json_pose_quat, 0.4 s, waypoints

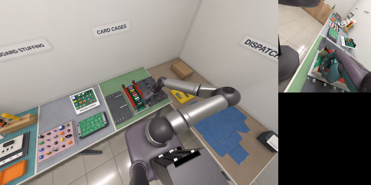R 338 -68 99, -1 0 -100, -3 100 0, 18, tips 8 30 123, 24 62 125, 8 63 125, -10 43 56, -22 42 51. Base. Camera 7 127 824, 52 -19 -84, -34 -94 0
{"arm": {"position": [0.338, -0.068, 0.099], "rotation": [0.003, 0.017, -1.000, -0.001], "gripper": 0.018, "thumb": [0.008, 0.030, 0.123], "index": [0.024, 0.062, 0.125], "middle": [0.008, 0.063, 0.125], "ring": [-0.010, 0.043, 0.056], "little": [-0.022, 0.042, 0.051]}, "base": [0.000, 0.000, 0.000]}

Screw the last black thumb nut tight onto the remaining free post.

{"arm": {"position": [0.339, -0.068, 0.100], "rotation": [-0.001, -0.019, -1.000, 0.000], "gripper": 0.003, "thumb": [0.028, 0.065, 0.107], "index": [0.020, 0.044, 0.118], "middle": [0.005, 0.045, 0.117], "ring": [-0.010, 0.044, 0.055]}}
